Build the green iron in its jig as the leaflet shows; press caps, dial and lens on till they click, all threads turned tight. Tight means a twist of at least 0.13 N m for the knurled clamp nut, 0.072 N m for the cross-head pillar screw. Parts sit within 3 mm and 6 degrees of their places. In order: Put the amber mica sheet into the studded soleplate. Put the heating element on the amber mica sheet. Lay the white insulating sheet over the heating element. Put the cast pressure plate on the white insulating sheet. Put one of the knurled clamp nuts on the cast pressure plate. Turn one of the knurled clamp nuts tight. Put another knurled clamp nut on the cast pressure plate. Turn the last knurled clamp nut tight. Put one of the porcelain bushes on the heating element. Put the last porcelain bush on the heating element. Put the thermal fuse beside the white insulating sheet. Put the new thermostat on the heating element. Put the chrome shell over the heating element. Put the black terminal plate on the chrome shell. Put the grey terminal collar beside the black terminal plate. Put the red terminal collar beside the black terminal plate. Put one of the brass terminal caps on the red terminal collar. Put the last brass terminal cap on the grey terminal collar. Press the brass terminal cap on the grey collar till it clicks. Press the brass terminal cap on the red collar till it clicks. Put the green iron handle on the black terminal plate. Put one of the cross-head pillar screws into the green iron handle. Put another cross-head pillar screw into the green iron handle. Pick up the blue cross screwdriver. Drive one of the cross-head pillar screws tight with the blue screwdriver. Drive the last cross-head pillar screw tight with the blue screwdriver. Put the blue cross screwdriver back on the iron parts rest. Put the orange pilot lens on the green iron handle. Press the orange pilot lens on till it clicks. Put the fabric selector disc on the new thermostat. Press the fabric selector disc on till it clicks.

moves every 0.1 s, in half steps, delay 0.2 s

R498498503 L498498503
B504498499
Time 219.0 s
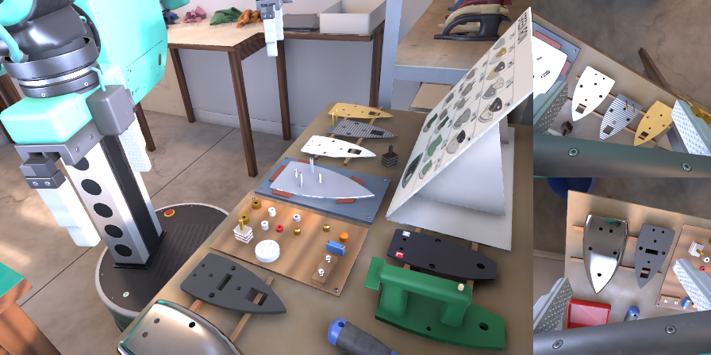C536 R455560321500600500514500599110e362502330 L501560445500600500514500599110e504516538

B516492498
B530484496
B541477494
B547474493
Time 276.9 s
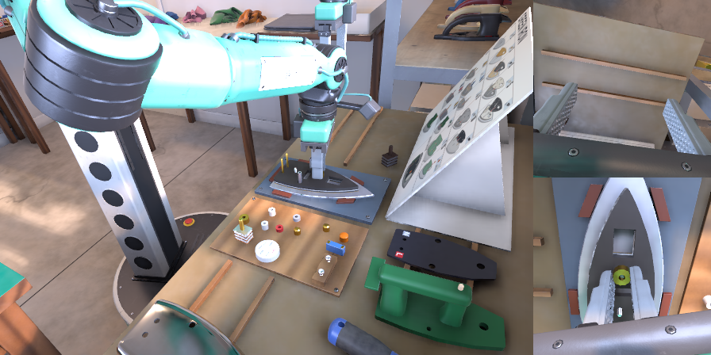C536 R517609392498600501461500408017e459525326 L534574454500600500548500588091e530492542

R502500501498620499500
R502500501498622499500e485526509
R502500501498622499500
R503500499498620499500
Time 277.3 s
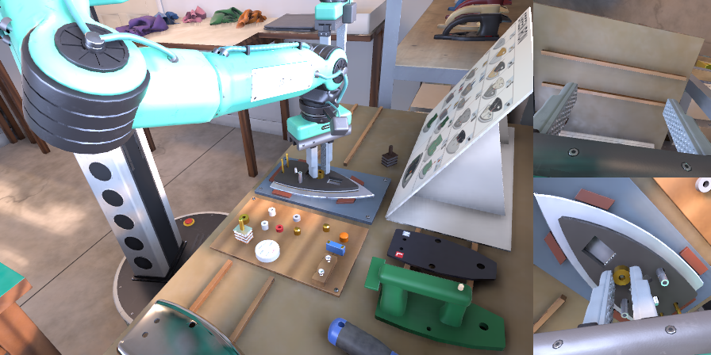C536 R517609392499600502404499471017e454531327 L535574454500600500548500588091e530492543

R501500498498620499500
R501500498498620499500
R499500497498618499500
R498500499498620499500
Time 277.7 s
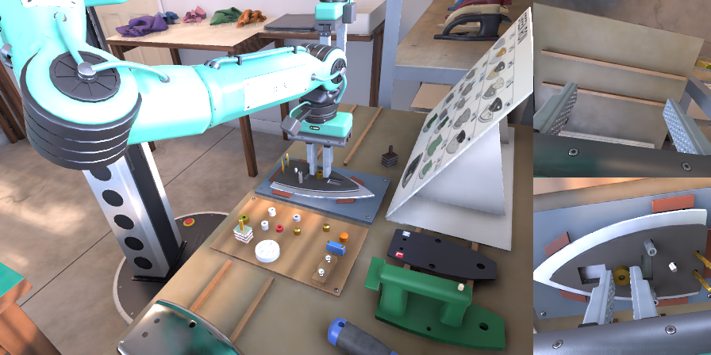C536 R518609392500600501416499554017e450537329 L535574454500600500548500588091e530492543

R498500499498620499500
R496500500500620500500e480532525
R496500500500620500500
R496500500500620500500
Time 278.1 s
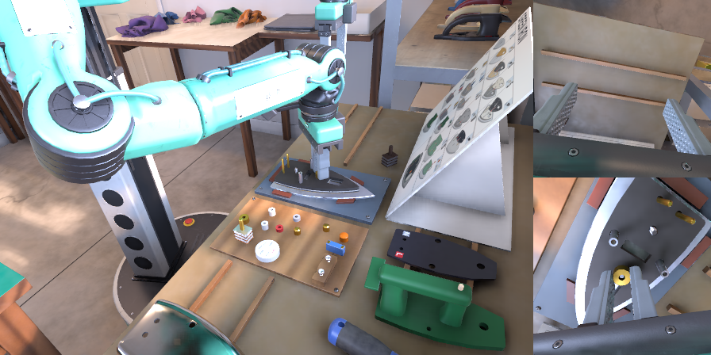C536 R518609392501600500488500599017e445545333 L535574454500600500548500588091e530492543

R494500501500622500500
R494500501500620500500
R493500503500618500500e479540544
R495500504500620500500
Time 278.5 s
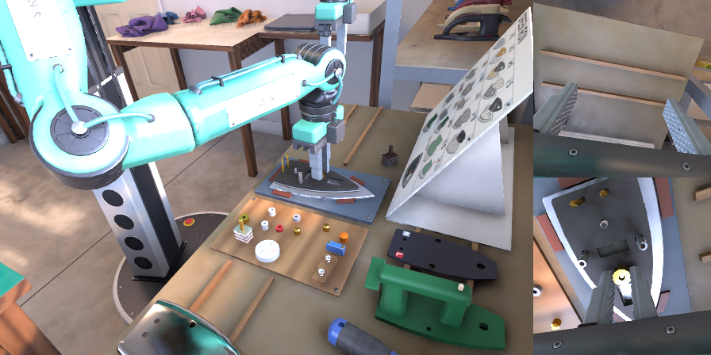C536 R518609391501600499569500573017e439552340 L535574454500600500548500588091e530492542

R494500506502618501500
R496500507502598501500
R497500505500576500500e488526537
R497500505500542500500
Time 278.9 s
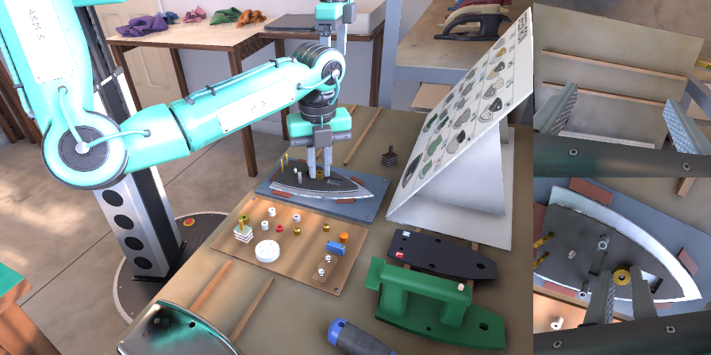C536 R517609391500600500600500497017e434561349 L535574454500600500548500588091e530492542

hold
hold
R497500505500500500510
R497500505500500500509
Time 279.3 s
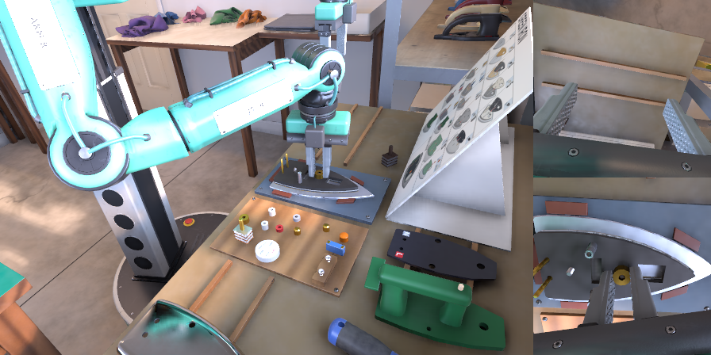C536 R517609391500600499596500471017e432564354 L535574454500600500548500588091e530492542

hold
hold
R500496500501492498500
R500496500500464500500
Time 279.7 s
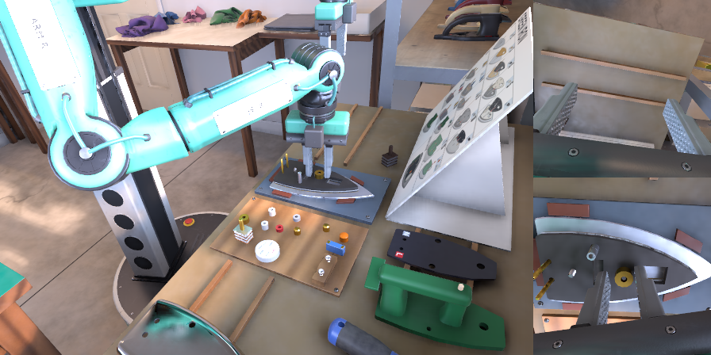C536 R517609392500600499596500471026e432564355 L535574454500600500548500588091e530492542

R500498500500430500500
R500498500502404501500
R498498499502390501500
R498498499500386500500e531456451
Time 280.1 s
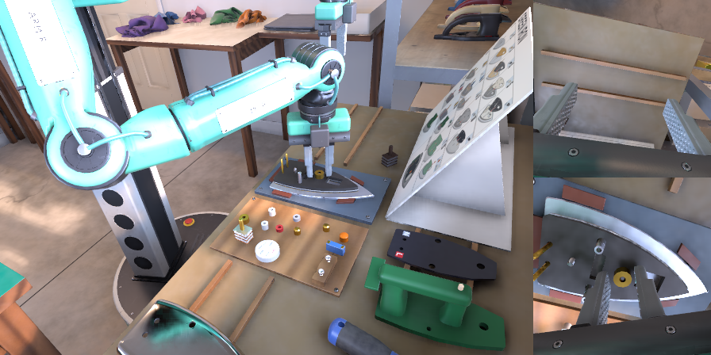C536 R517609392500600499600500505026e433562351 L535574454500600500548500588091e530492543

R500498500500386500500
R500498500502384501500
R499498502502384501500
R499498502500386500500
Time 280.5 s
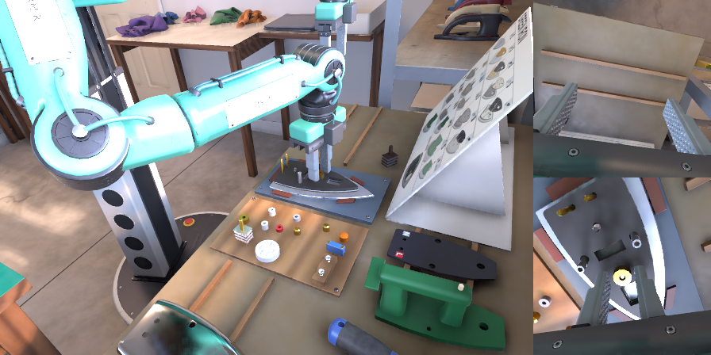C536 R517609391500600499563500577026e439553341 L535574454500600500548500588091e530492542

R501496503500384500500
R501498503500386500500
R499498502500384500500
R499498502499384502500
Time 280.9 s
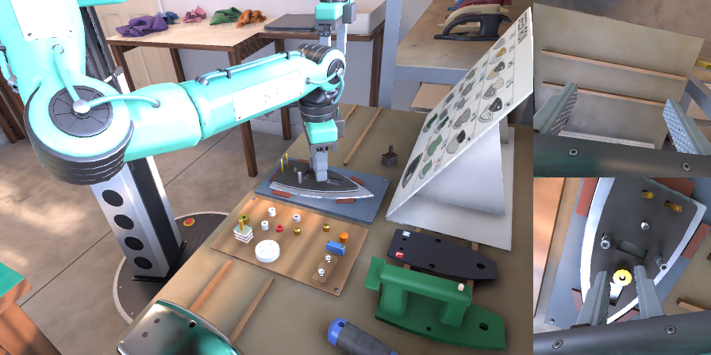C536 R518609392501600500485500599026e444546335 L535574454500600500548500588091e530492542

R498496503499386502500
R499498502502384501500e528464485
R498498503502384501500
R496496502500386500500
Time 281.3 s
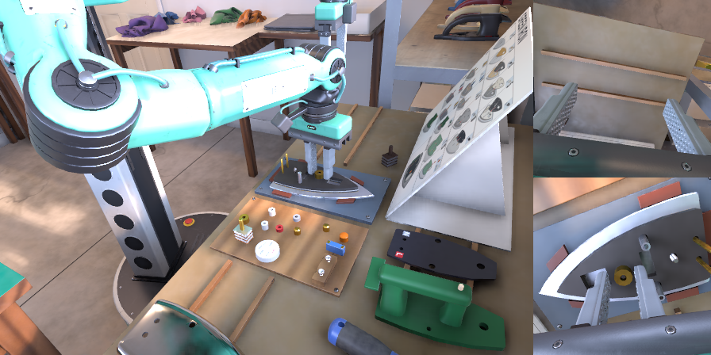C536 R518609392500600500416500554026e449539331 L535574454500600500548500588091e530492542

R496498502500386500500
R497498501500384500500
R497498501500384500500
R496496502500386500500
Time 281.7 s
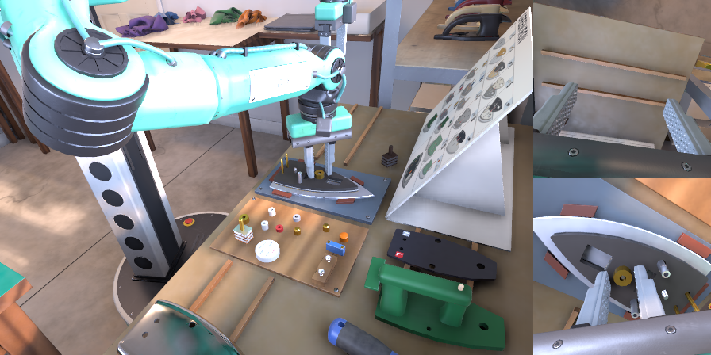C536 R517609392500600500404500473026e453532328 L535574454500600500548500588091e530492542

R496498502500384500500
R497498501500382500500
R496498500502388501500
R497496498500406500500
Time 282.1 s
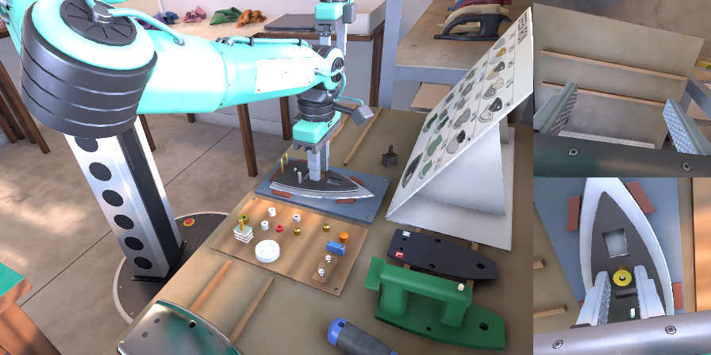C536 R517609392500600500456500410026e457526326 L535574454500600500548500588091e530492542

R498498499500430500500
R499498502500460500500
hold
hold
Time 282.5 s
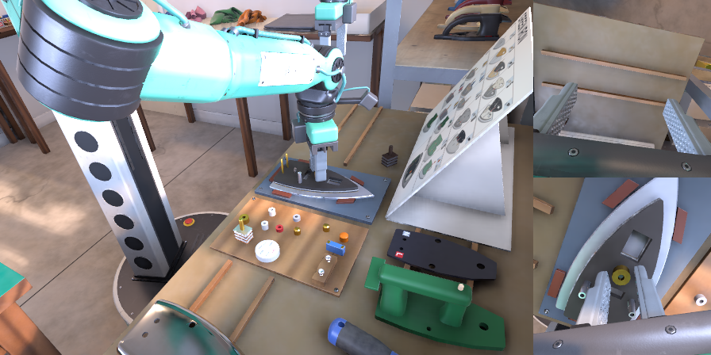C536 R517609392500600500516500401026e460522325 L535574454500600500548500588091e530492542

hold
R499498502500536500487e501504503
R499498502500574500500
R499498502500598500500
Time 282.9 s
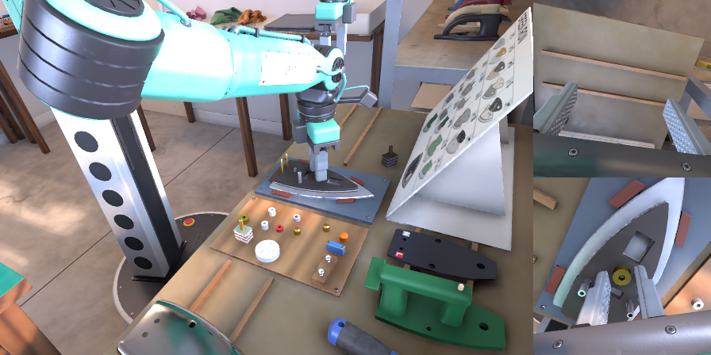C536 R517609392500600500516500401026e460522325 L535574454500600500548500588091e530492542

R499498502500608500500
R501498503500614500500
R502498501498616499500
R502498501498616499500
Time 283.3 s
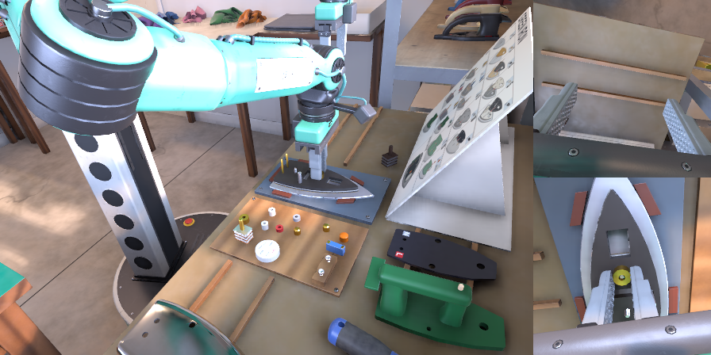C536 R517609392500600501446501416018e458525326 L535574454500600500548500588091e530492543

R502500501500616500500
R500500500500614500500e488524511
R500500500498616499500
R500500500498616499500
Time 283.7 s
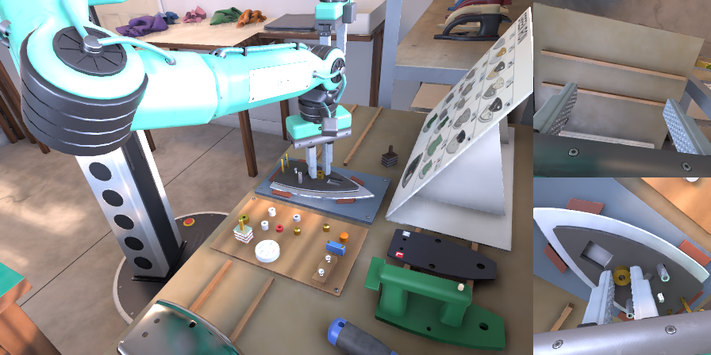C536 R517609392500600501401500484018e453532327 L534574454500600500548500588091e530492543

R501500498500614500500
R499500497500614500500
R499500497498616499500
R499500497498616499500
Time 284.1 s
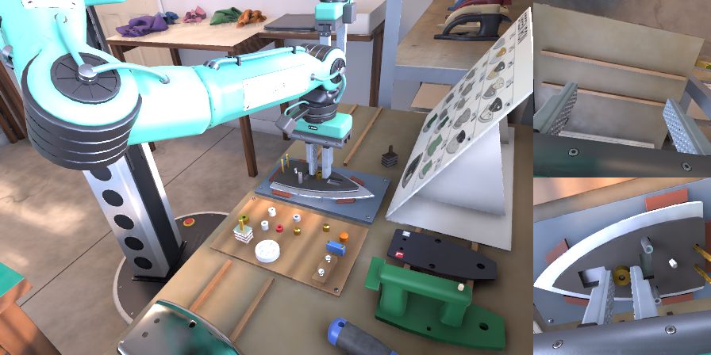C536 R518609392500600500422500563018e450538330 L535574454500600500548500588091e530492542

R497500498498616499500e481532519
R497500498498616499500
R497500498500618500500
R497500498500616500500
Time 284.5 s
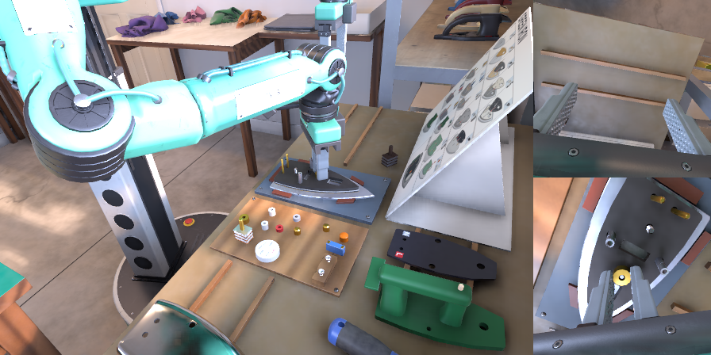C536 R518609392500600500495500600018e445544334 L535574454500600500548500588091e530492543

R496500500498616499500
R496500500498616499500
R496500500500614500500e478536538
R494500501500614500500
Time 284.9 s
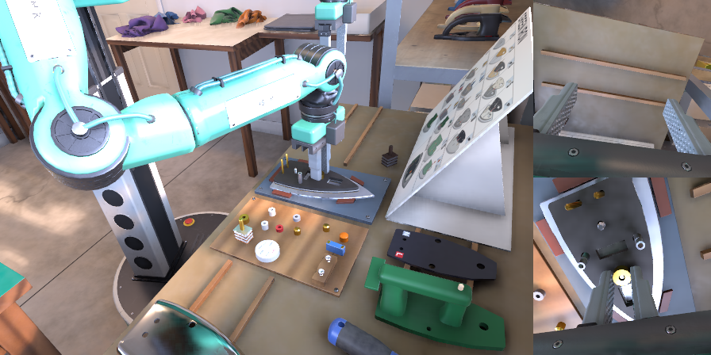C536 R518609391500600500572500569018e439553340 L535574454500600500548500588091e530492543

R494500501500612500500
R494500501500594500500
R496500502500572500500
R496500502500540500500
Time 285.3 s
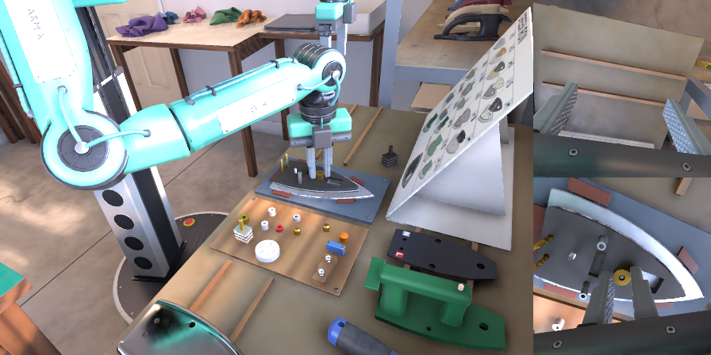C536 R517609391500600500600500496018e434561349 L535574454500600500548500588091e530492543

hold
hold
R496498502500498500510
R496498502500498500508
